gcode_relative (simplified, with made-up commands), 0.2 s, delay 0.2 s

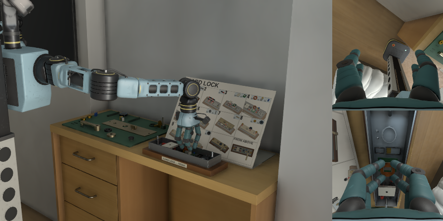R 261 -691 67, 1 -1 -100, -100 9 -1, 10, tips 19 -13 131, 19 13 130, -19 13 131, -19 -13 130. L 299 300 257, 0 0 -100, 39 -92 0, 112, tips 19 66 131, 19 -66 131, -19 -66 131, -19 66 131. Base. Camera -998 -1408 613, 81 52 -27, 54 -84 0

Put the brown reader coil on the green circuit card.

T1 G91 G1 X0.4 Y-0.1 Z-2.0 A0.0 B0.0 C0.0 S0.0
